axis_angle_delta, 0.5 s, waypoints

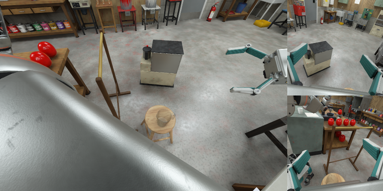R 534 -57 1130, -33 91 -24, 84 40 36, 144. L 475 521 1343, 95 -21 -23, -23 -97 -4, 144. Camera 108 40 1378, 51 32 -79, 53 -85 0

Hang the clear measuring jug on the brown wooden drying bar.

right position: 0.0 0.0 0.1; rotation: -0.12 -0.96 -0.25 0.1
left position: 3.0 -9.5 -16.0; rotation: 0.00 0.26 -0.97 22.5
